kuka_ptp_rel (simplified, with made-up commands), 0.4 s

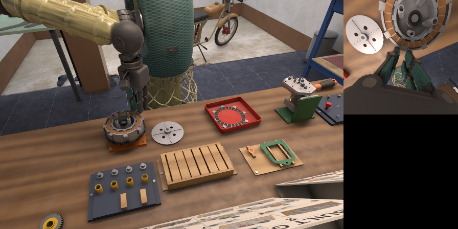R joints 134 51 53 112 -66 -80 -83, 668 -261 77, -1 1 -100, -74 -68 0, 16. Torso joints 456. Base. Camera 1266 -307 529, -73 19 -65, 29 96 -4

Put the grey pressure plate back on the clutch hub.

PTP_REL {A1 0.48, A2 -0.04, A3 0.11, A4 -0.25, A5 0.46, A6 -0.48, A7 -0.22}
GRIP(26.0)
